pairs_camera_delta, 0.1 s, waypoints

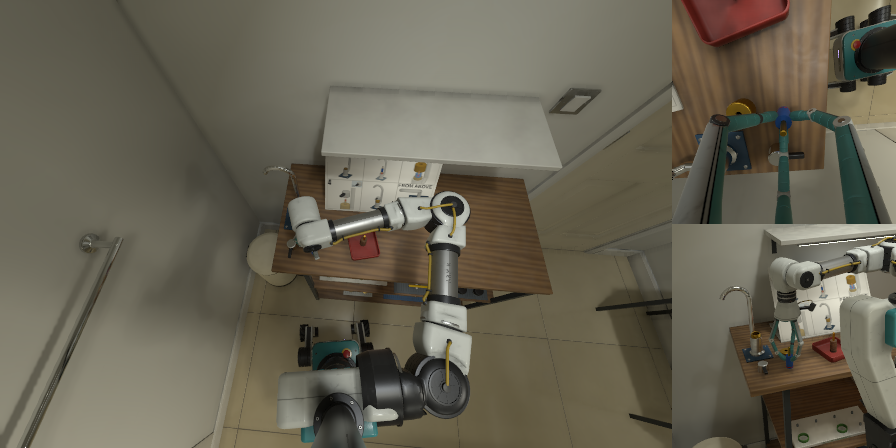R -84 92 943, 0 41 91, -64 70 -31, 20, tips 0 -17 199, 14 8 199, -14 7 199. Camera 946, 0 -41 -91

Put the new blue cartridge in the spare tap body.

position x=-10 y=-44 z=-73 rotation rx=+0.0 ry=+0.0 rz=+0.1 grip=-15 thumb thumb_x=+0 thumb_y=+9 thumb_z=-2 index index_x=-13 index_y=-7 index_z=-5 middle middle_x=+13 middle_y=-8 middle_z=-5
